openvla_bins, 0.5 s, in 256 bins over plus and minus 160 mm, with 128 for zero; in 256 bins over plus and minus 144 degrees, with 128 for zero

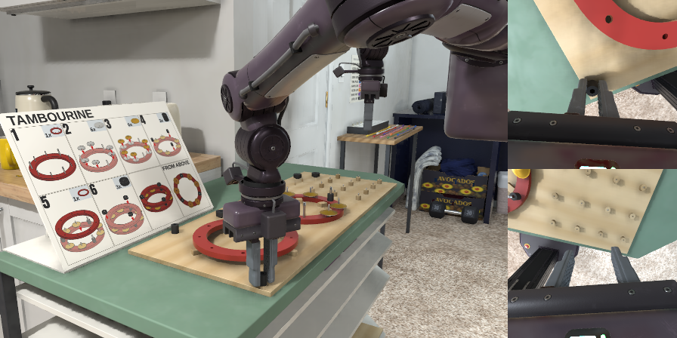R 315 -122 1188, 0 98 22, 22 -21 95, 51. L 12 167 672, 0 98 22, 88 -11 46, 15. Base. Camera 334, 0 -98 -22

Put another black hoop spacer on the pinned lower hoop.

128 128 128 128 128 128 118 136 78 141 128 128 128 20 128 128 128
